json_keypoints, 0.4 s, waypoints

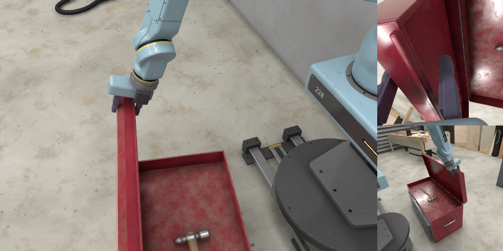R 588 -228 591, 34 -6 -94, -92 18 -35, 45. Camera 657 439 1216, -21 -66 -72, -95 33 -2
{"arm": {"points": [547.0, -220.2, 703.0, 618.2, -233.6, 601.9, 558.2, -222.2, 579.2]}}

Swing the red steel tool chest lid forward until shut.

{"arm": {"points": [457.3, -201.0, 671.9, 539.1, -216.7, 574.1, 453.9, -200.4, 543.4]}}
